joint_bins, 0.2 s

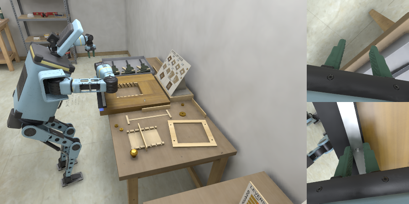R joints 116 23 -87 114 87 -92 16, 417 -49 871, -1 0 -100, 96 -28 -1, 21. L joints 125 59 -92 39 90 -93 86, 551 652 915, 1 0 -100, 96 27 1, 46. Torso joints 360. Base. Camera -17 -1516 1712, 46 70 -54, 85 -53 4

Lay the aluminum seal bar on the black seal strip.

127 129 127 129 125 130 128 0 128 128 128 128 128 128 128 107 128 128 128 128
